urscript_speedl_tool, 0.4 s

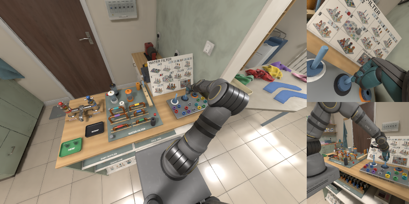R 274 607 580, -3 100 3, -7 -3 100, 0, tips 9 40 100, 17 33 102, 2 44 105. Base. Head -19 51. Camera 1542, 0 78 63, 100 0 0

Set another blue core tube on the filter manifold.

speedl(in_tool([0.000, 0.000, 0.000, 0.00, 0.00, 0.00]), a=5)
rq_move(255)
set_thumb([0.000, 0.000, 0.000])
set_index([0.000, 0.000, 0.000])
set_middle([-0.002, 0.050, 0.010])
set_base([0.000, 0.000, 0.000])
set_head([0.00, 0.00])
